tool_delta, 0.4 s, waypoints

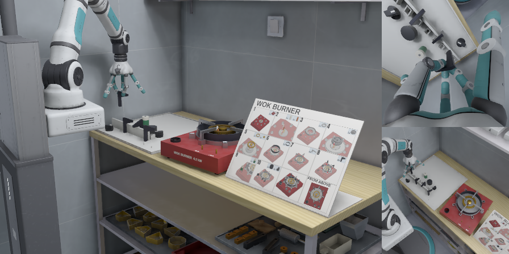R -321 438 2102, -1 100 0, -58 -1 82, 5, tips 0 -10 146, 100 -33 140, 6 8 147, -6 9 146, -96 -32 143. Base. Camera 626, 0 28 96, 100 1 0

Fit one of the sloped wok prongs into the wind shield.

R472352484500501523495t500519488i501500499m490485489r510486490l496499497 B500500500
